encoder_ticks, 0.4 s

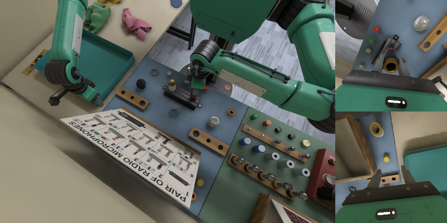R joints 104 36 -112 71 -76 80 -148, 725 -295 149, 1 -1 -100, 0 -100 1, 58. L joints 95 29 -92 120 93 -88 -155, 446 54 151, 1 1 -100, 92 40 1, 38. Torso joints 580. Base. Camera 766 139 745, -26 -21 -94, -53 84 -4
3231,2457,772,2858,1189,2964,365,58,3133,2372,999,3417,3111,1044,286,38,580,0,0,2048

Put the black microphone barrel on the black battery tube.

3232,2457,772,2858,1189,2964,365,58,3127,2372,1003,3415,3112,1038,142,58,580,0,0,2048
